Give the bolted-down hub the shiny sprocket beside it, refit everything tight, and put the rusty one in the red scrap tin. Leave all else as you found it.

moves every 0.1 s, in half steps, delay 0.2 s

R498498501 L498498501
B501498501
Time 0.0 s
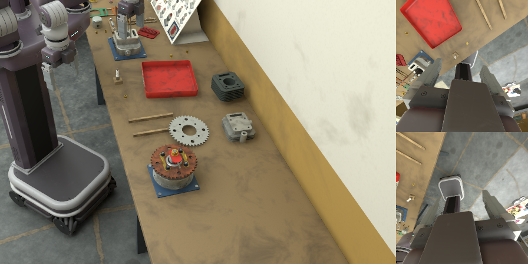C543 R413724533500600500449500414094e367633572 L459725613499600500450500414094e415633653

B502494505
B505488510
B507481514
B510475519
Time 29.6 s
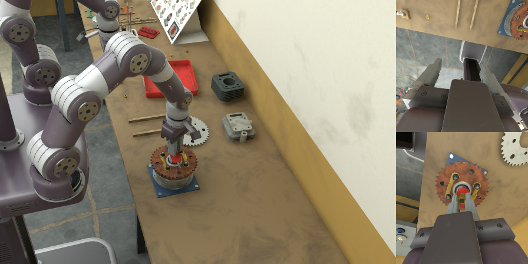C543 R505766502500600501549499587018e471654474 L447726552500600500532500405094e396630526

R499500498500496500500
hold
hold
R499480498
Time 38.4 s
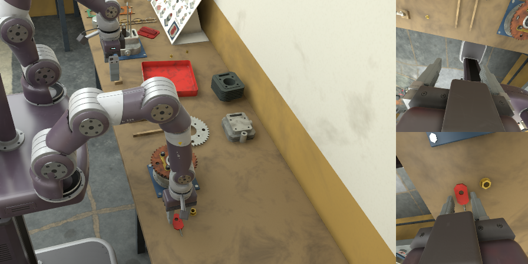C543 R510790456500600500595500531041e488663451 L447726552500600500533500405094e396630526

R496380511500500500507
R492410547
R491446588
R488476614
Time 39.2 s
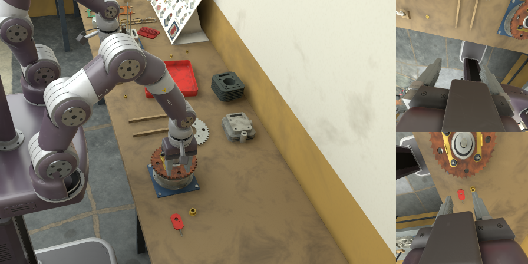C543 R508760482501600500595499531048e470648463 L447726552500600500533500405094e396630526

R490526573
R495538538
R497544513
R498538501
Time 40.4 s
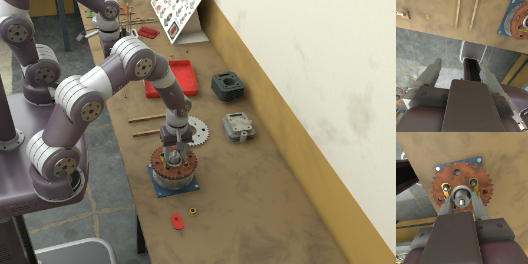C543 R505773502500600501595500531033e475659476 L447726552500600500533500405094e396630526

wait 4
R497482499
R497466499
R499458498
R499454498
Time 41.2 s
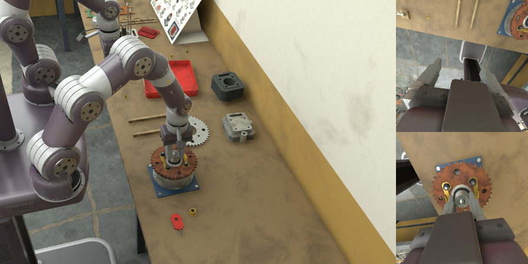C543 R505770502500600501595500531033e473657475 L447726552500600500533500405094e396630526

R499452498
R503454492500504500500
R524462468500524500500
R549474442500546500500
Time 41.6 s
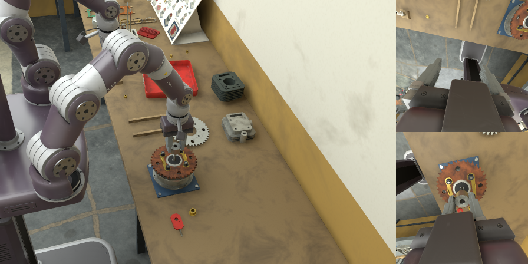C543 R506760502500600501595499530033e470651472 L447726552500600500533500405094e396630526

R566486422500562500500
R575496408500570500500
R577500405500574500500
R578502406497576499500
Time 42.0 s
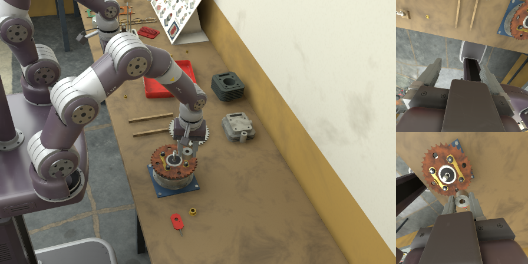C543 R519757486500600501599500488033e476651462 L447726552500600500533500405094e396630526

R574520411497584499500
R565544420497590499500
R541578448497588499500
R517606476499584498500
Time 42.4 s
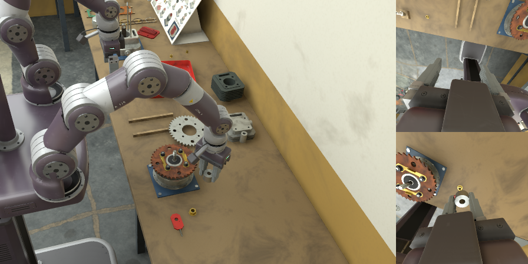C543 R535762467499600501573501432033e486657454 L447726552500600500533500405094e396630526

R504618494499580498500
R497614499499572498500
R498588501499554498500
R496558502501534497500
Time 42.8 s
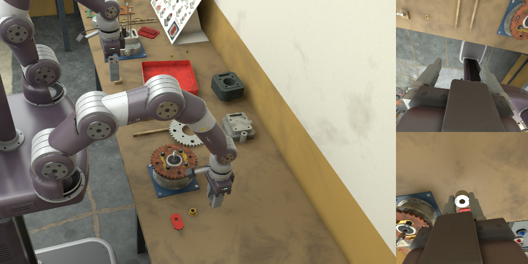C543 R538789464499600500517500401033e497674454 L447726552500600500532500405094e396630526

R496536500501516497500
R497522499
R498510501500500500500
R498504501500500500510
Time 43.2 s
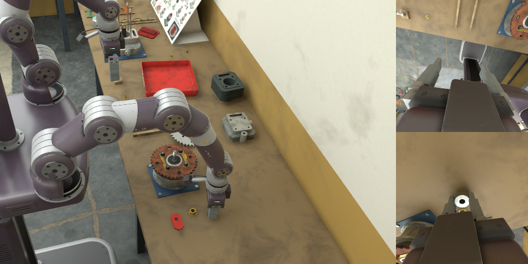C543 R538796464501600500506500400033e499681455 L447726552500600500532500405094e396630526

hold
R497500499
R497498499
hold
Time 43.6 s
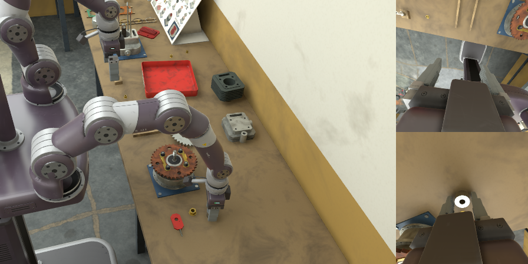C543 R538796464501600500506500400043e499682455 L447726552500600500533500405094e396630526

hold
hold
hold
R498498501
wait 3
R497468499
R497432499
R500400500
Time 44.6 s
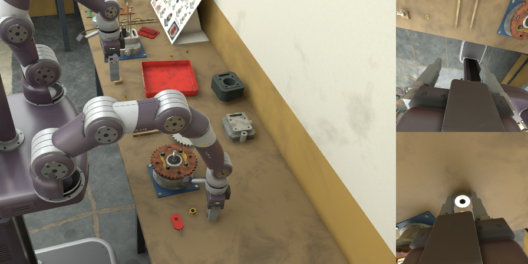C543 R538794465500600500506500400043e499680455 L447726552500600500533500405094e396630526

R496386505500506500475
R480400523499540503500
R465428547499578503500
R455460566501602502500
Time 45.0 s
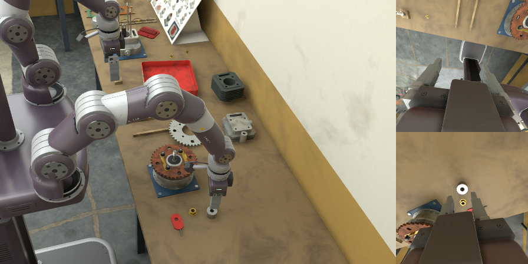C543 R537775466501600501500501400019e491664454 L447726552500600500533500405094e396630526

R449486573501612502500
R448496574501616502500
R447498572500618500500
R449498571500616500500
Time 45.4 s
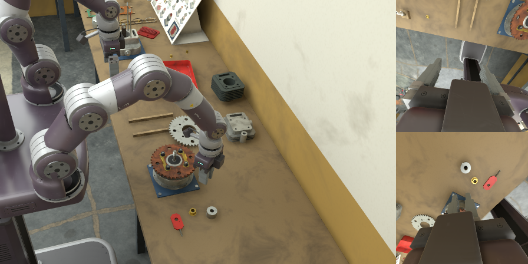C543 R526768482500600500423500437018e484659462 L447726552500600500533500405094e396630526

R451500567501610502500
R464512552503582501500
R478522531502550499500
R488516513500524500500
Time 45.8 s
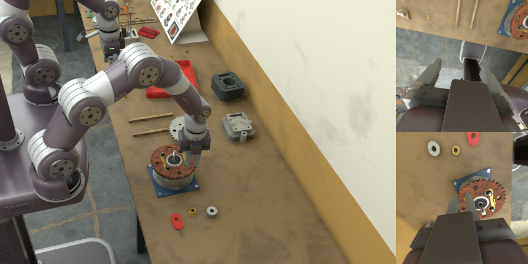C543 R517768495500600500400500504018e479659471 L447726552500600500532500405094e396630526

R495504503500508500500
R497498499
hold
hold
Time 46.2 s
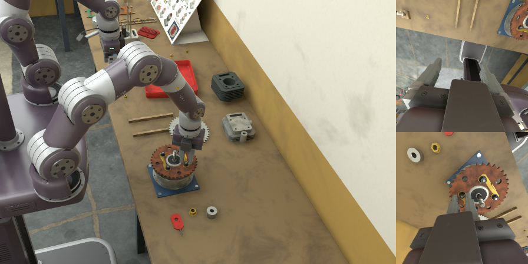C543 R515771498500600500402500520018e479660472 L447726552500600500533500405094e396630526

hold
R499508498
R498516496
R496516497
R497512499
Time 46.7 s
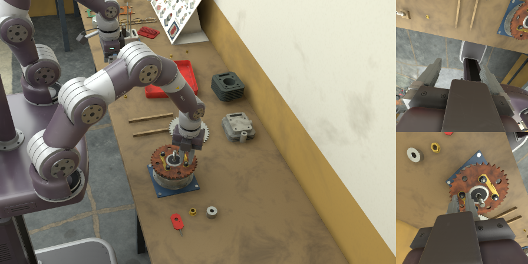C543 R515772497500600500402500520018e479661473 L447726552500600500533500405094e396630526

R499506498
R499502498
hold
hold
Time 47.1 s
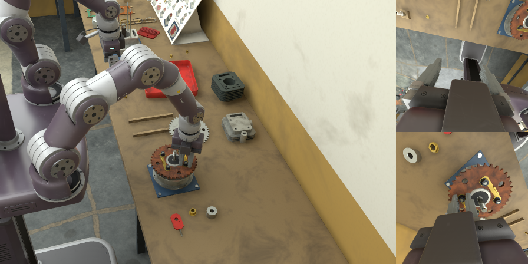C543 R515775497500600500402500520018e480663473 L447726552500600500533500405094e396630526

R497498499502500499482
hold
hold
hold
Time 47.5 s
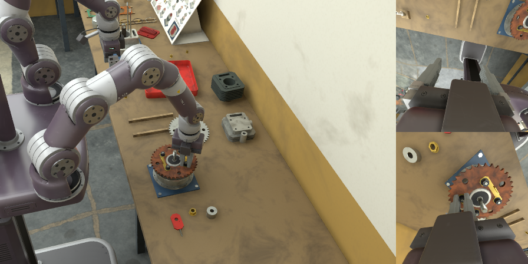C543 R515775497501600501402500520012e480663473 L447726552500600500533500405094e396630526

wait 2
R497498499500482500500
R497498499500462500500
R497498499500442500500
R497498499500424500500
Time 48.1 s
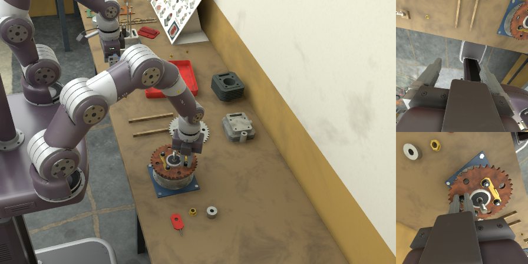C543 R515775497501600501400501501012e480663473 L447726552500600500533500405094e396630526

R497498499500406500500
R497498499500394500500
R497498499498388501500
R497498499498388501500
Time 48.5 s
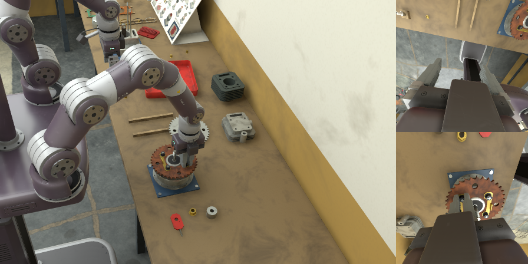C543 R515775497500600501419501442012e480663473 L447726552500600500533500405094e396630526

R497498499500388500500
R497498499501386502500
R496498497501386502500
R496498497500388500500
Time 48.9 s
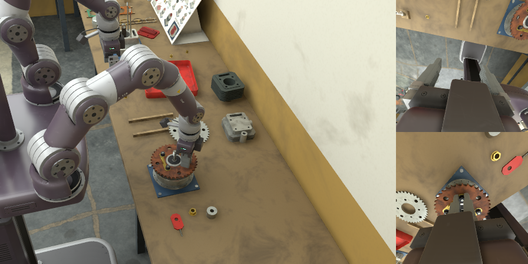C543 R515775497500600500492500400012e480663473 L447726552500600500533500405094e396630526

R496498497500388500500
R496498497500386500500
R496498497500386500500
R496498497500388500500
